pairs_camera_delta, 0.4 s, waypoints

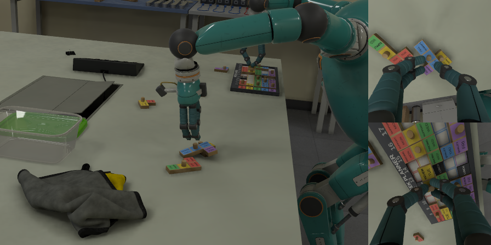R 269 -239 1969, -6 93 36, 88 22 -43, 2, tips 0 -10 146, 12 8 147, -12 10 147. L 26 23 1261, 11 88 45, 24 -47 85, 16, tips 0 17 146, 12 -16 147, -12 -16 147. Base. Camera 539, 7 -93 -36

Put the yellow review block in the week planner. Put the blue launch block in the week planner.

R: position x=-1 y=+15 z=+9 rotation rx=+0.3 ry=-2.3 rz=-0.8 grip=-2 thumb thumb_x=+0 thumb_y=+1 thumb_z=-1 index index_x=+0 index_y=-1 index_z=-1 middle middle_x=+0 middle_y=+0 middle_z=-1 | L: position x=+0 y=+0 z=+0 grip=-1 thumb thumb_x=+0 thumb_y=+0 thumb_z=+0 index index_x=+0 index_y=+0 index_z=+0 middle middle_x=+0 middle_y=+0 middle_z=+0 | base forward=+0 left=+0 turn_left=+0.0
